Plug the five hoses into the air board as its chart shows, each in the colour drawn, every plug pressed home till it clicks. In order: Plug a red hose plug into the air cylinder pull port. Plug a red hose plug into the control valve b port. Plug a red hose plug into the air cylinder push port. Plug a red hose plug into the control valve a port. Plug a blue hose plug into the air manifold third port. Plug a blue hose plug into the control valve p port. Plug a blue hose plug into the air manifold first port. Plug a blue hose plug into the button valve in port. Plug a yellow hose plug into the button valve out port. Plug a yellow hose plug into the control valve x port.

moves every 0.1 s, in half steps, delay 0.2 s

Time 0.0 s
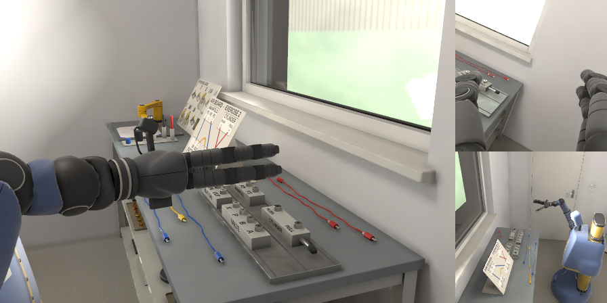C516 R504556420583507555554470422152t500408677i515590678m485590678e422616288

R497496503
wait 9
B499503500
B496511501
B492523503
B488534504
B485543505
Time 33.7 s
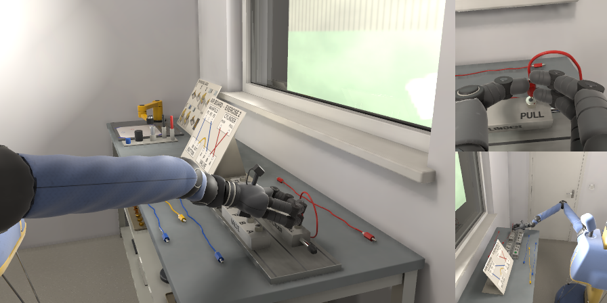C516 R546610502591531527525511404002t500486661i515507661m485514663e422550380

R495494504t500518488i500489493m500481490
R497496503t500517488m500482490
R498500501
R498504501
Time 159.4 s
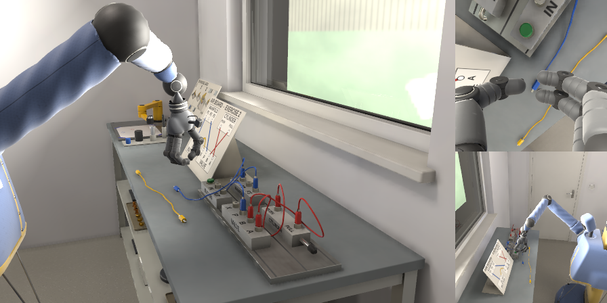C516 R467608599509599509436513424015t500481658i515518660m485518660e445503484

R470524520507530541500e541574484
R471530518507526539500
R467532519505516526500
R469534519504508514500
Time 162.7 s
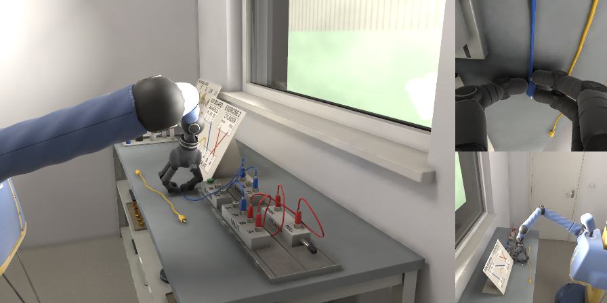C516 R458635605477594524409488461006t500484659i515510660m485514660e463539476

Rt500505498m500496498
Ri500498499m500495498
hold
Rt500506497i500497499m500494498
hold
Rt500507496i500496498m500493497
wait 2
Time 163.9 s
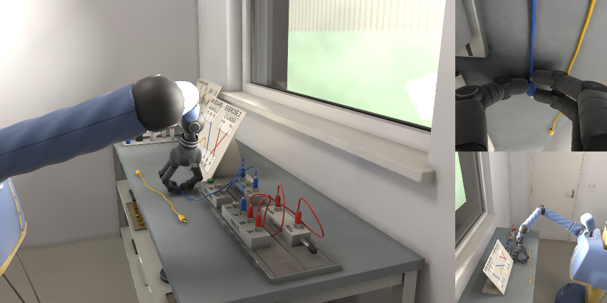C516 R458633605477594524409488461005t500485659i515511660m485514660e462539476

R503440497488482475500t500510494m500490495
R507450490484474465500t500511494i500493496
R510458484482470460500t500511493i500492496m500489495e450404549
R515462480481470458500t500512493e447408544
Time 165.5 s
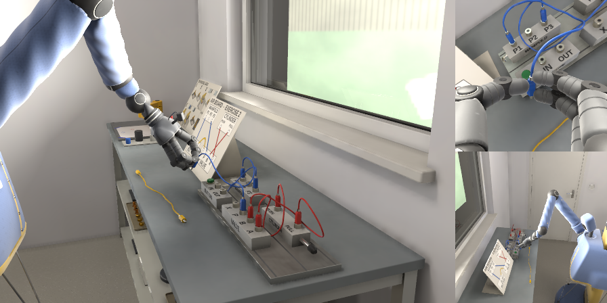C516 R477602585572569503481524405005t500486659i515511660m485515661e424480496

R532490470484470459500t500517489i500487492m500483491
R536496473484470459500
R537512481484474461500t500518488i500486491m500482490e516522530
R538528492486476465500e526534543
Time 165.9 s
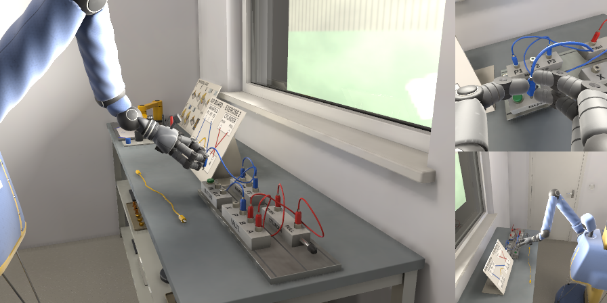C516 R484599579587549512505515401005t500486659i515511660m485515661e422478497

R533536500492484477500t500519487i500485490m500481489
R528534503497494488500
R514522502t500518488i500485491m500482490
R502506504t500515491i500488493m500484492
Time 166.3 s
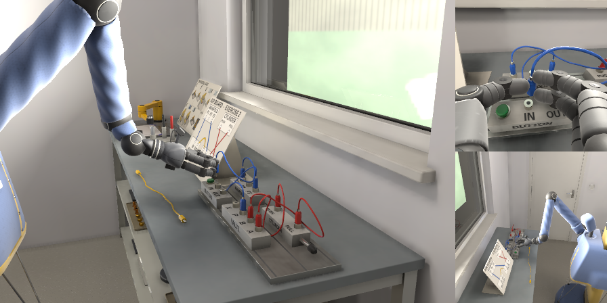C516 R492605577592532522522504402005t500486659i515511661m485515661e427484502

Rt500514491i500489493m500485492
hold
R496500502
R492504506499500498500
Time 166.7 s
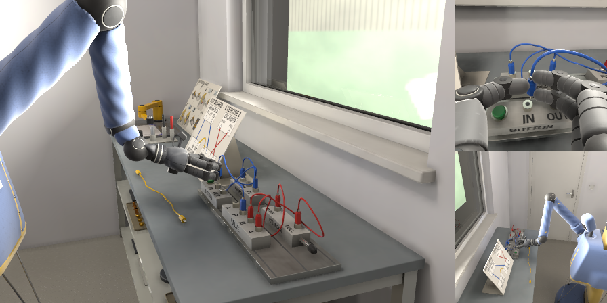C516 R493607578593530522522503402004t500486659i515511661m485515662e429487505

R485508511498500496500
R487510510
R495510502
R502512499
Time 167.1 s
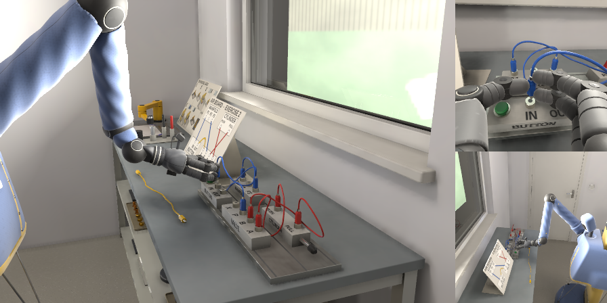C516 R492609579593529522522502402004t500486659i515511661m485515662e428488511

R505512502
R502510504
R497508503
R496506502t500516490i500487492m500484491
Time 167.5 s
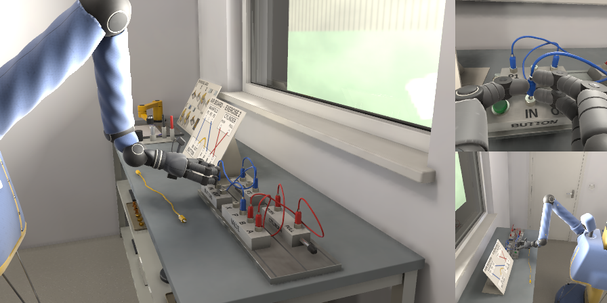C516 R493611579593529522522502402005t500486659i515511661m485515661e430490512

R498504501t500518488i500486491m500482490
Rt500520487i500484490m500480489
hold
hold
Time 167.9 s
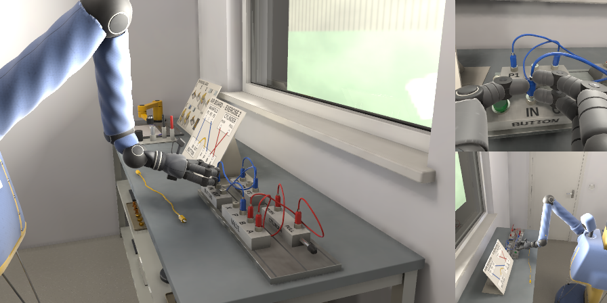C516 R492612579593529522522503402004t500486659i515511661m485515662e430490513

R498508501
R498514501
R498518501
R498520501
hold
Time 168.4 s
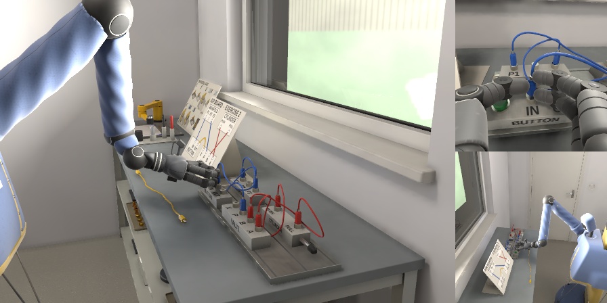C516 R492613579593529522522502402004t500486659i515511661m485515662e431491514

R500510500
R500510500
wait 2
R500508500t500514490i500489492m500485491
R500504500t500504496i500499496m500495495
R500500500t500496499i500506499m500502498
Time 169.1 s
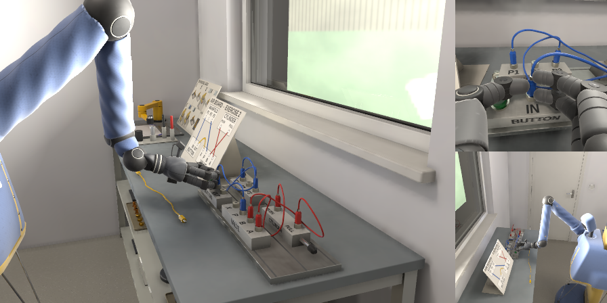C516 R492614579593529522522503402004t500486659i515511661m485515662e431493515

R497496499t500495500i500507499m500503498
R486486498t500495501i500507501e490488502
R474476496498500501500i500503501e482478499
R464472492493494503500t500499500i500501500e485472467
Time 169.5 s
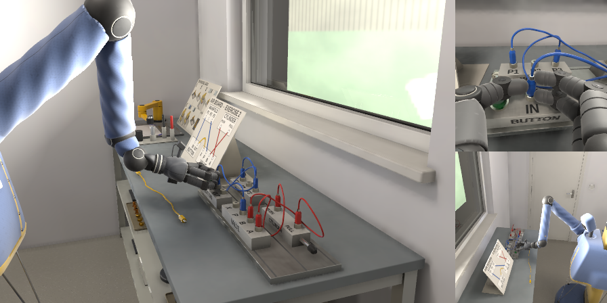C516 R492615579593529522522503402009t500483658i515515660m485516660e431492514

R460472490484488509500m500500501e486468430
R467476484478484514500e486458392
R473482484471478518500e494468362
R476486482465472520500e503484338
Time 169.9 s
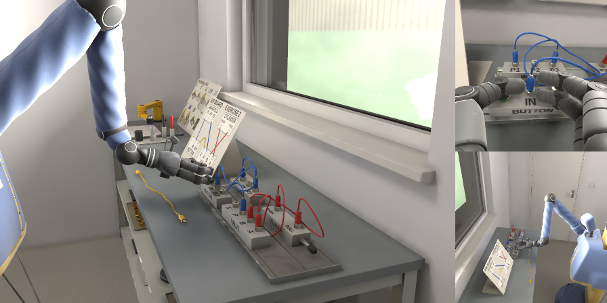C516 R486610577591533523526497403015t500481658i515518660m485518660e427485508

R480486480464470523500
R479488479465470525500
R480490476464470523500
R480490476464470523500
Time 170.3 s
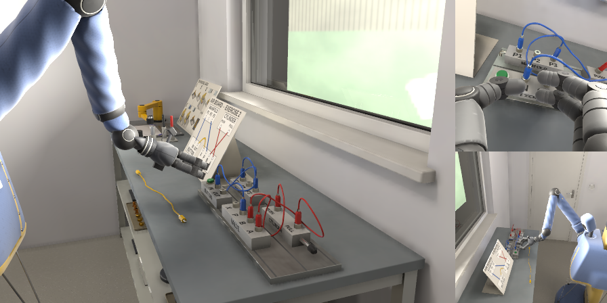C516 R481607573581551528543479412015t500481658i515518660m485518660e425480480

R482492475464470523500
R486494474462470524500e484498441
R486496474462472524500e484494465
R487496475464474523500e487494482
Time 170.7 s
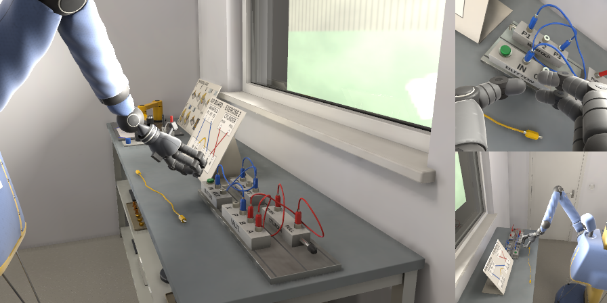C516 R477607567566570526564466431015t500481658i515518660m485518660e422479459

R486498474464472523500e489492496
R486500474462472524500
R487502475462474522500
R487504477462474522500
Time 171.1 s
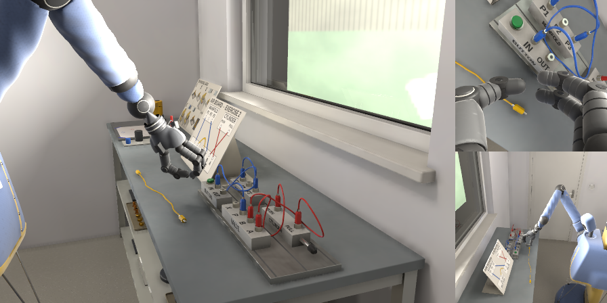C516 R473607560548586517582462456015t500481658i515518660m485518660e418477455

R487506477462474522500
R489510476463474521500
R488514479463472521500
R488514483469478519500
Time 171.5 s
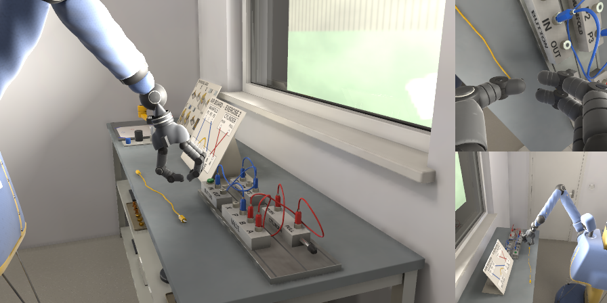C516 R471609554532595499594468484015t500481658i515518660m485518660e417474463

R491512489475484513500e497494570
R494512492480488509500e485488568
R493512494482488508500e456470592
R491514491484490509500e437460603
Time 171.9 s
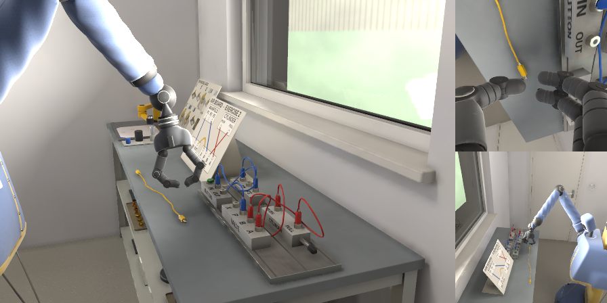C516 R468612550521596482598480507015t500481658i515518660m485518660e416472477

R488522483489492505500e452474579
R488526479493496503500e481492541
R493516485e499500516
Re502502504
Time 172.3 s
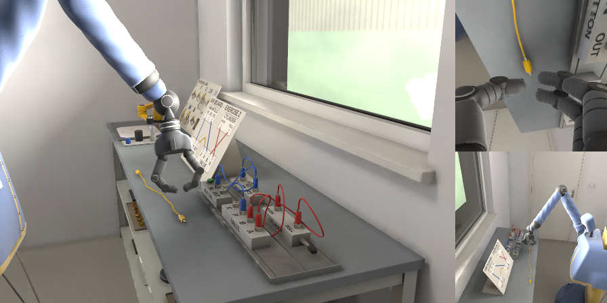C516 R467616547517595472598487516015t500481658i515518660m485518660e405465496

hold
hold
hold
R502524499t500498500i500502500m500503499e533520496
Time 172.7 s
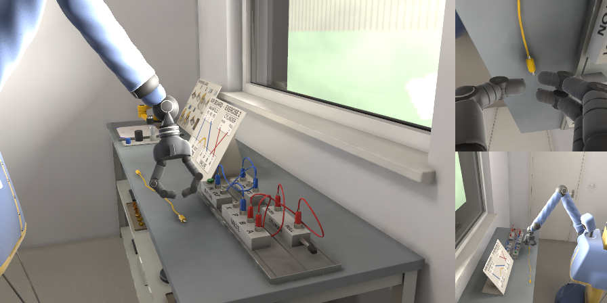C516 R466618545516594471598488517015t500481658i515518660m485518660e404465498

R504550498t500494500i500506500m500507499e570546479
R505562498m500506500e590564466
R504558498502500499500e577558476
R498546501e548538498
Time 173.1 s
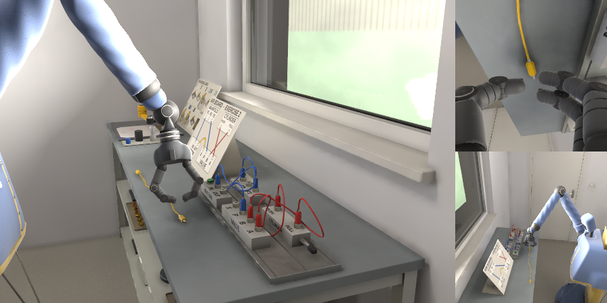C516 R467624545516594471598488517018t500479658i515520660m485520660e411469496

R495534502
R496516502
R498504501
Ri500501501
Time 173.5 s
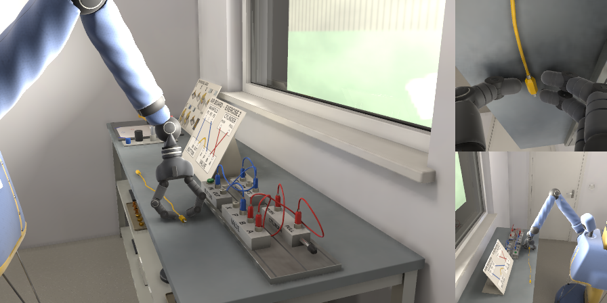C516 R467635545516595472598488516026t500475658i515524660m485524660e422478494

Rt500499501
Rt500504501i500497501m500496500
R498500501t500505501i500496501m500495500
R500498500m500495500
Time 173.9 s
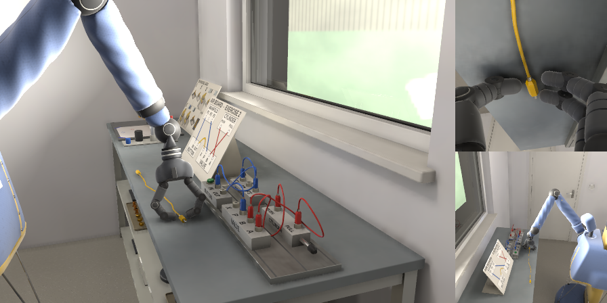C516 R467635545516595472598488516026t500475658i515524659m485524660e423478493

Rt500503500i500496501m500495500
R498500501t500503500i500496501m500495500
Ri500496501m500495500
Rt500503500i500496501m500495500
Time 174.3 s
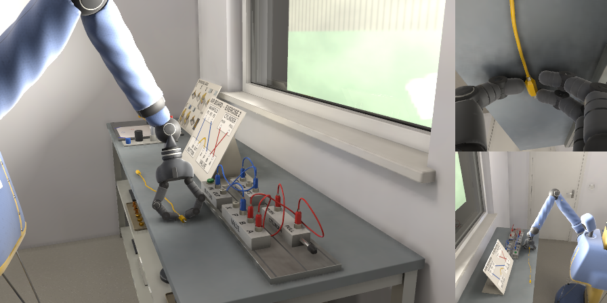C516 R467635545516595472598488516017t500480659i515520659m485518660e423478493

Rt500504500i500496501m500495500
Rt500499500i500496501m500500499
Ri500496501
Ri500496500m500500499
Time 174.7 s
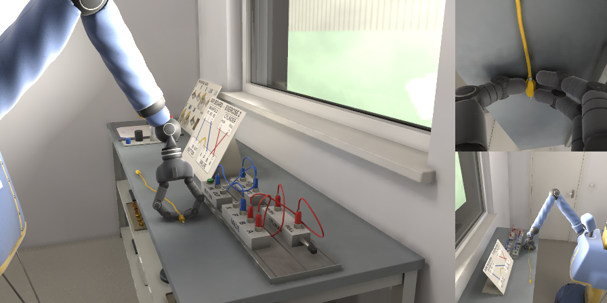C516 R467635545516595472598488516010t500482659i515516659m485514661e423478493

Ri500496501
Ri500496501
hold
Ri500497501
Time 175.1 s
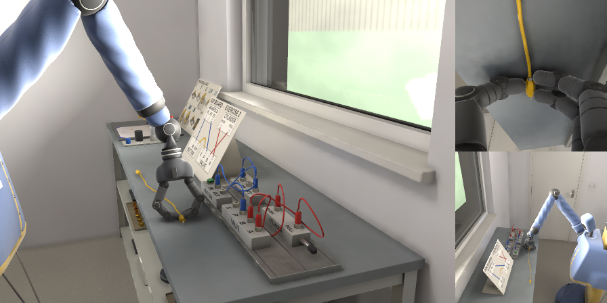C516 R467635545516595472598488516009t500481659i515511659m485515660e423478493

Rt500508497i500497499m500495498
Rt500515492i500492496m500490495
Rt500520487i500488492m500485491
R498498501t500519488i500486492m500484491
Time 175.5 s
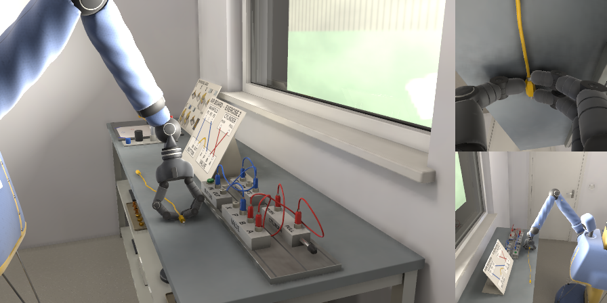C516 R467635545516595472598488516007t500481659i515508659m485514660e423478493

R497486503
R498468505
R496450506504502498500t500516490i500487492m500485492
R496442506512506497500t500514493i500489494m500487494
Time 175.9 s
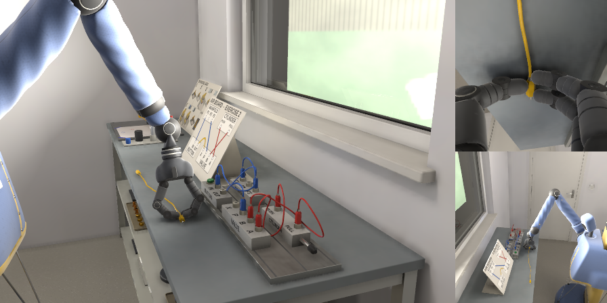C516 R467633545516595472598488517005t500484658i515509660m485514660e421477493

R500446504526512495500
R503456503538518492500t500514492
R507462501542520492500t500516490i500487492m500485492
R512462501544520491500t500515491e496522352
